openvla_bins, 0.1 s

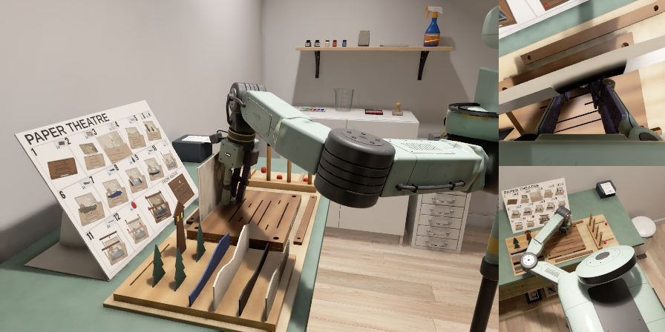R -44 72 929, -17 90 41, 58 -25 78, 31. Base. Camera 1229, 0 -95 -31

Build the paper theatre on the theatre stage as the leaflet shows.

128 120 125 128 128 128 66 128 128 128
